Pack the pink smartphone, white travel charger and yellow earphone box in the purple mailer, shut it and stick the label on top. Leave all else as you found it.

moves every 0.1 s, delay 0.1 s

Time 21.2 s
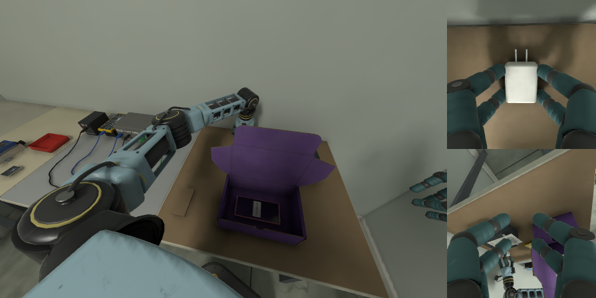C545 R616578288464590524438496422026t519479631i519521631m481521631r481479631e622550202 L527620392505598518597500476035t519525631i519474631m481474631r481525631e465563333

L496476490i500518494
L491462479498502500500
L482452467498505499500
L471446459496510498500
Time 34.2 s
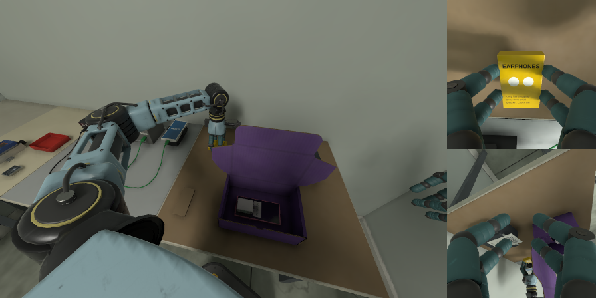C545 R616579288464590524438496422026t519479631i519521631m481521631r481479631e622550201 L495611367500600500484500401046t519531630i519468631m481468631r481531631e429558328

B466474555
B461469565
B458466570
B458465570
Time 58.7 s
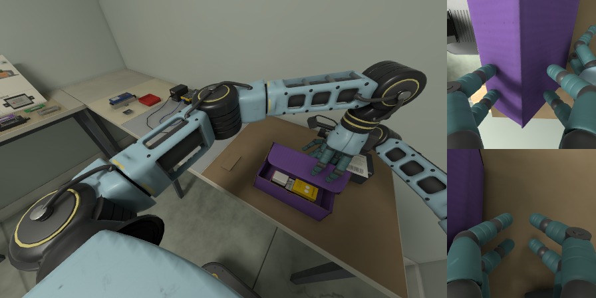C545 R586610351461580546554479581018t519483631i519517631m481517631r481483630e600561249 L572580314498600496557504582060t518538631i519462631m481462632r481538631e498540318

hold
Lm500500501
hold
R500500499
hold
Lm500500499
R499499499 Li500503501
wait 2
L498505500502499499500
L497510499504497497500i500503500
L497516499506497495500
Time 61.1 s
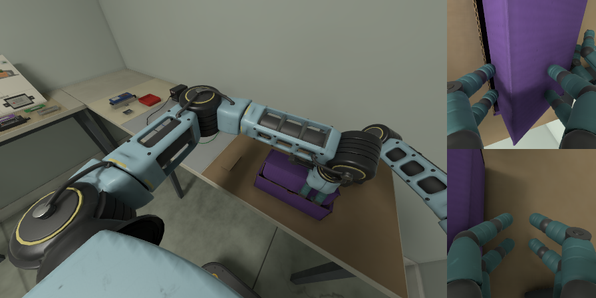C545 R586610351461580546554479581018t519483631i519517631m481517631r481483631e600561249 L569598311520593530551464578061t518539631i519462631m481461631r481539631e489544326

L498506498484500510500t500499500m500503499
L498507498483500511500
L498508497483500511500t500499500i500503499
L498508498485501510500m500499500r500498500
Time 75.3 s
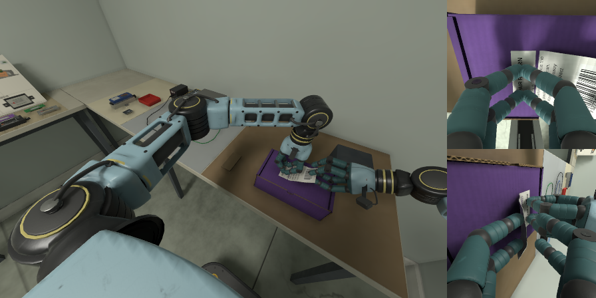C545 R576598318427550547458413527013t518495631i519525630m481526630r481494631e619565216 L557603330501600501584500445000t518505630i519495630m481497630r481507630e480551330

R509498493e501500495
R508500494i500503500e501499495
R508500494m500501501 L498502500
R506500495
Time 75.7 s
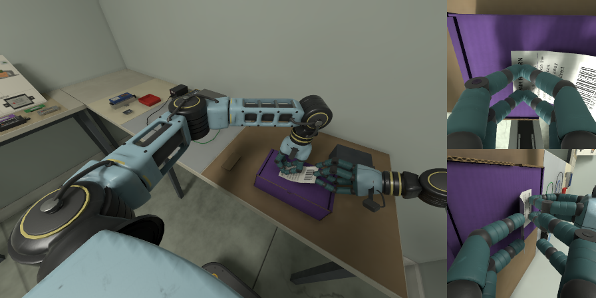C545 R578597317427550547458413527014t519496630i519527630m481528630r481497630e619564214 L557603331500600501584500446000t518505630i519495631m481497630r481507630e480551330

Ri500501501
hold
hold
hold
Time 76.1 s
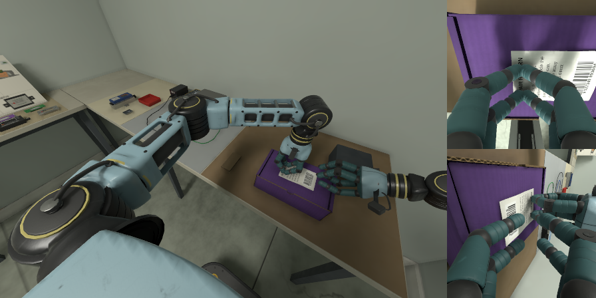C545 R580597315427550547458413527016t519496630i519529631m481528631r481497630e619564213 L557603331500600501584500446000t518505630i519495631m481497630r481507630e480551330

hold
hold
R498500501
hold
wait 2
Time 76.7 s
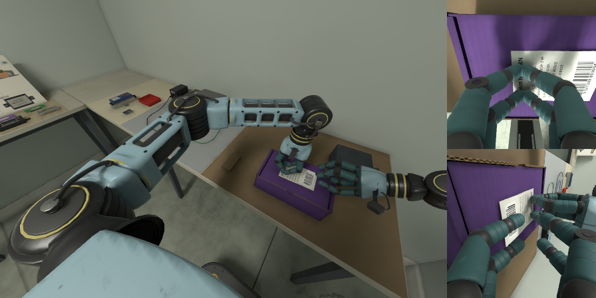C545 R580597316427550547458413527016t519496630i519529631m481528631r481497630e619564213 L557603331500600501584500446000t518505630i519495631m481497630r481507630e480551330

hold
R505498496 L498501500
R513495491 L499499500
R525489483 L501494500
R533481477 L505489498
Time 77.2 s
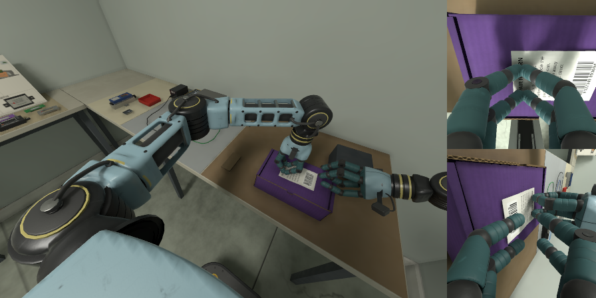C545 R583597314427550547458413527016t519496630i519529631m481528631r481497630e619564212 L557603331500600500584500446000t518505630i519495631m481497630r481507630e480551330

R534470476 L518489489r500477488
R530464478 L530493479
R521466484e503486492 L528504480
R513474490 L518513486m500522487
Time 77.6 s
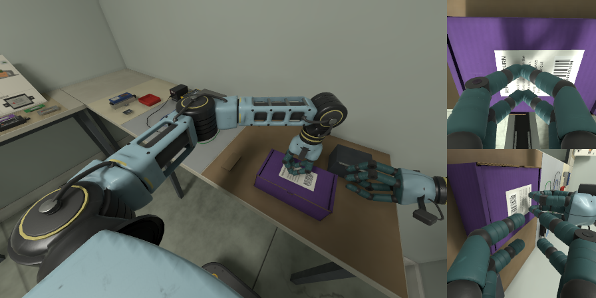C545 R594587307428550547458413527016t519496630i519529631m481528631r481497630e621561205 L564600327500600500584500446000t518505630i519494631m481497630r481507630e485550328

R505485496 L506513495
L500508499m500522487
Lt500490495i500516492m500514493r500486493
L500502500t500497499i500506498m500504498r500497498
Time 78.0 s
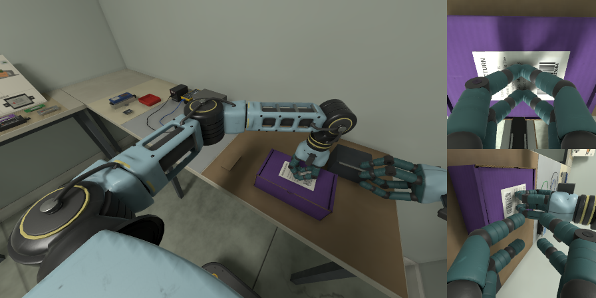C545 R596582305428550547458414527016t519497630i519529631m481528631r481497630e621558204 L567603325500600500584500446000t518505631i519495631m481497630r481507631e490551325

L501496499t500492496i500513493m500511494r500489494
R499500500 L504489497t500486493i500522488m500519488r500480489
L514488490t500484491i500525485m500522486r500477487
L522492483
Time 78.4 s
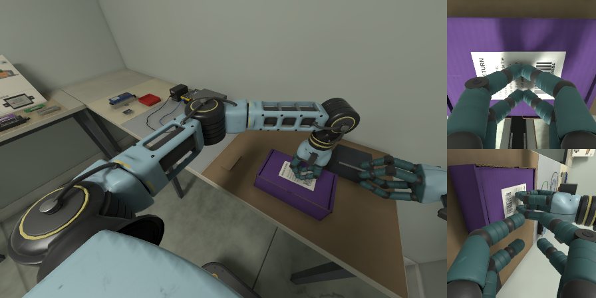C545 R596582305427550547458413527016t519497630i519529631m481528631r481497630e621558204 L568601324500600500584500446000t518505631i519495631m481497630r481508630e491550325

L521504484t500483492m500522487
L513513489t500484492
L505513496
hold
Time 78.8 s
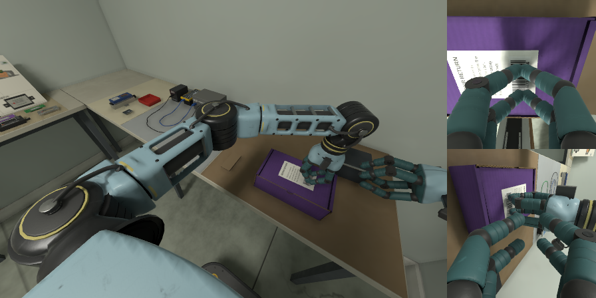C545 R596582305427550547458413527016t519497630i519529631m481528631r481497630e621558204 L574603320499600500584500446000t518505631i519495631m481497630r481507630e497550320

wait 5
R500500500
hold
hold
hold
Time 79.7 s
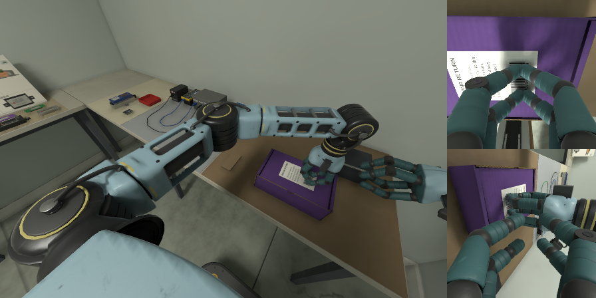C545 R596582305427550547458413527016t519497630i519529631m481528631r481497630e621558204 L575603320500600501584500446000t518505631i519495631m481497630r481507630e498551320

R500499501t500489501i500490500m500491500r500486502 L499496500i500524486m500521487r500478488
Rt500477501i500502500m500502500r500473502 L497487501t500494496i500514492m500510493r500488493
R499498500t500476501r500474501 L492470504t500512500i500492499m500489500r500507500
R498496499t500482500r500483500 L483455508t500521501i500477500m500474501r500521501
R497495499 L468449516t500520501i500475501m500474502r500523502
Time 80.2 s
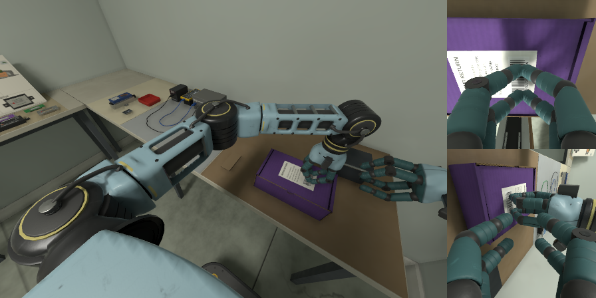C545 R596582305427550547458413527033t519478632i519527632m481527631r481477632e621558204 L574599320500600500584500446000t518507630i519494630m481495630r481508630e497549320

R498495499 L454453524t500517500m500480501r500518501
R498496500 L441463530i500490500
R499496500 L433473532
R498496500 L434483529
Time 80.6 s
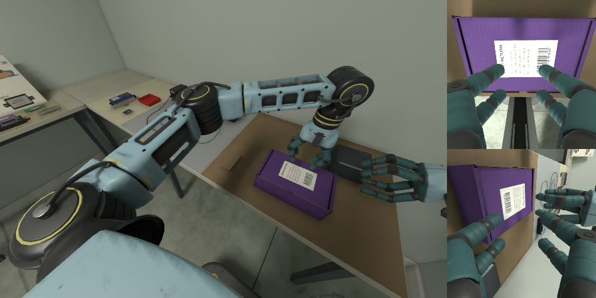C545 R596581305427550547458413527045t519469631i519531631m481530631r481470631e621558204 L562584327501600500584500446042t518529631i519471631m481471631r481529631e485543327

L441489525
R499497499 L456493518
L470496512e474496504
L483498506e487498502
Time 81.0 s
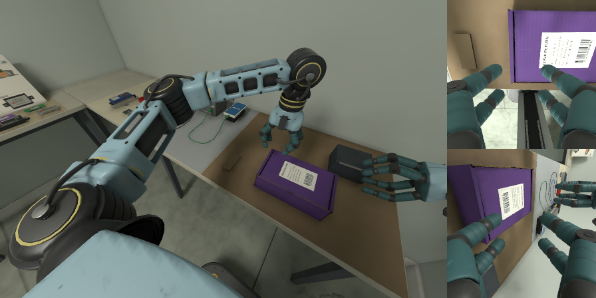C545 R596580305427550547458413527045t519469631i519531631m481530631r481470631e622557204 L543579336501600500584499446045t518531631i519469631m481469631r481530631e468542333

Le495496500
hold
hold
hold
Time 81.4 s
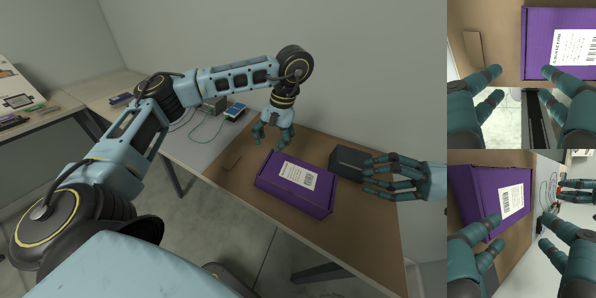C545 R596579305427550547458413527045t519469631i519531631m481530631r481470631e621557204 L538579337500600500584500446045t518531631i519469631m481469631r481530631e464541333

hold
hold
hold
R498499499 L499500500
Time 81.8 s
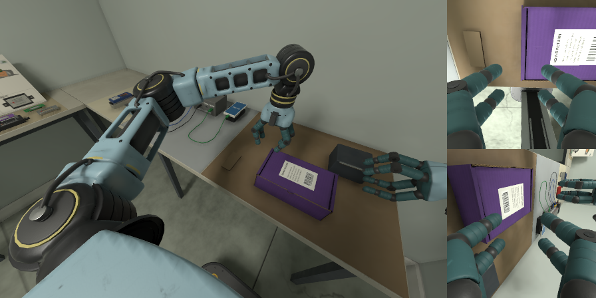C545 R596579305427550547458413527045t519469631i519531631m481530631r481470631e621557204 L538578337500600500584500446045t518531631i519469631m481469631r481530631e464540333

hold
hold
hold
hold
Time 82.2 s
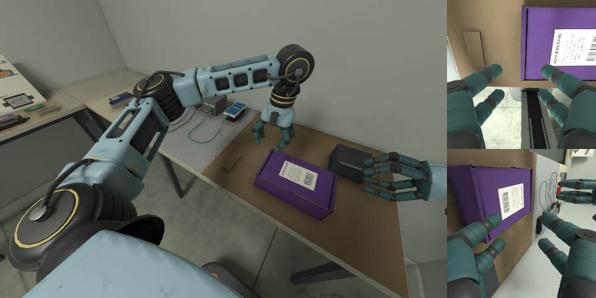C545 R596579305427550547458413527045t519469631i519531631m481530631r481470631e621557204 L538578337500600500584500446045t518531631i519469631m481469631r481530631e464540333

done
